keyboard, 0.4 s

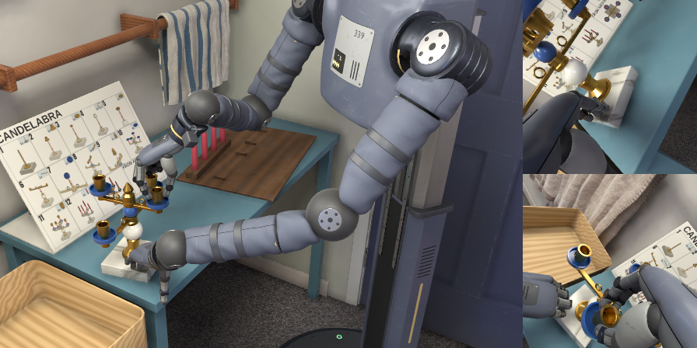R -213 660 1075, 0 100 -1, -100 0 -3, 19, tips 15 29 124, 24 62 125, 6 64 126, -10 42 56, -22 42 51. L -219 846 996, -16 98 9, 49 16 -86, 96, tips 15 12 123, 21 -106 124, 4 -106 125, -13 -107 122, -28 -104 102. Base. Camera 882, 1 49 87, 100 -3 0

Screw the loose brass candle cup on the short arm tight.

R> e3 x14 L> x1
